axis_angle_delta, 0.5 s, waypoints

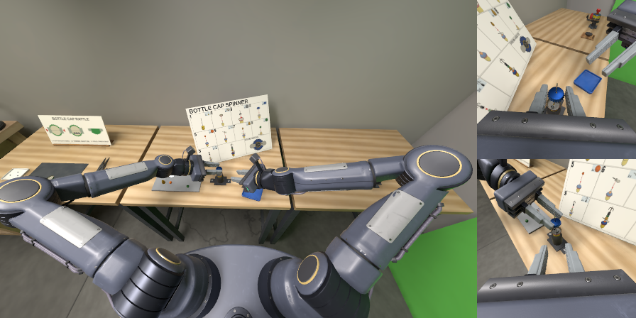R 419 19 134, 45 68 -57, 83 -55 0, 31. L 472 106 111, 33 -82 -47, -93 -37 0, 31. Base. Camera 50 3 685, 64 2 -77, 3 -100 0

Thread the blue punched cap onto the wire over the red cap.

right position: -0.1 -0.1 0.0; rotation: -0.75 0.66 0.02 0.8
left position: 0.0 0.0 -3.0; rotation: 0.19 0.83 0.53 0.4; gripper: 2.7
base: 0.0 0.0 0.0
